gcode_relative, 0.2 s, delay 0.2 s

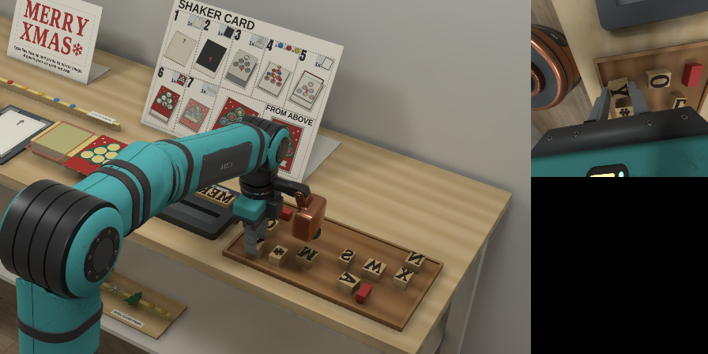R 663 93 835, 0 0 -100, 98 18 0, 33. Camera -375 -634 1923, 66 46 -59, 59 -81 4

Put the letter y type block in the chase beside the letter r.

G91 G1 X4.7 Y18.1 Z15.3 A-0.1 B0.3 C-0.3 S23.8
